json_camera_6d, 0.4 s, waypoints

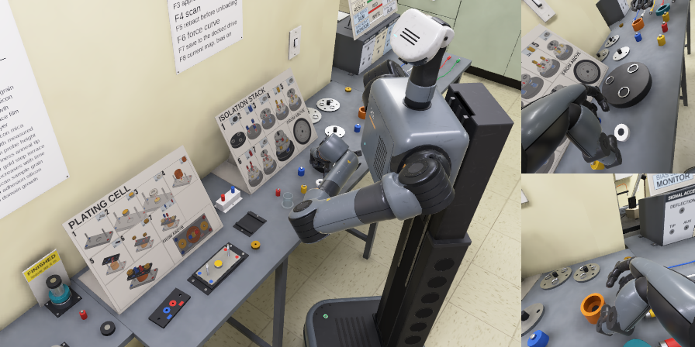R 473 -296 2009, -70 69 17, -43 -60 67, 18, tips 17 23 108, 26 71 109, 6 44 75, -13 40 67. L 216 -7 1671, -1 74 67, 18 66 -73, 27, tips 17 -17 108, 27 -76 109, 6 -44 75, -13 -40 67. Base. Camera 1167, 0 -75 -67
{"right": {"position": [0.473, -0.296, 2.009], "rotation": [-0.572, -0.397, -0.718, -0.428, -0.602, 0.674], "gripper": 0.018, "thumb": [0.017, 0.023, 0.108], "index": [0.026, 0.071, 0.109], "middle": [0.006, 0.044, 0.075], "ring": [-0.013, 0.040, 0.067]}, "left": {"position": [0.216, -0.007, 1.671], "rotation": [0.983, -0.118, 0.140, 0.183, 0.658, -0.730], "gripper": 0.027, "thumb": [0.017, -0.017, 0.108], "index": [0.027, -0.076, 0.109], "middle": [0.006, -0.044, 0.075], "ring": [-0.013, -0.040, 0.067]}, "base": [0.000, 0.000, 0.000]}

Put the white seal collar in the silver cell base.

{"right": {"position": [0.473, -0.296, 2.009], "rotation": [-0.574, -0.394, -0.718, -0.428, -0.602, 0.674], "gripper": 0.018, "thumb": [0.017, 0.023, 0.108], "index": [0.026, 0.071, 0.109], "middle": [0.006, 0.044, 0.074], "ring": [-0.013, 0.040, 0.067]}, "left": {"position": [0.210, 0.043, 1.717], "rotation": [0.902, -0.279, 0.329, 0.432, 0.605, -0.669], "gripper": 0.027, "thumb": [0.017, -0.016, 0.107], "index": [0.026, -0.076, 0.109], "middle": [0.006, -0.044, 0.075], "ring": [-0.013, -0.041, 0.066]}, "base": [0.000, 0.000, 0.000]}
